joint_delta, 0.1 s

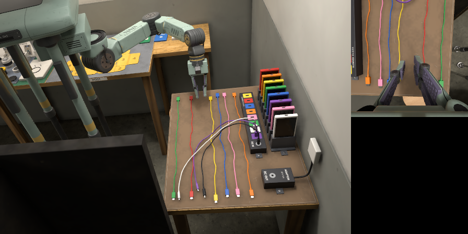R joints -43 90 82 117 79 82 30, 630 -186 851, -6 -29 -96, -97 24 -1, 21. Torso joints 617. Base. Camera 403 -1226 1665, 7 75 -66, 97 -22 -15

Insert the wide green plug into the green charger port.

R475548514573507540449500 B500500500
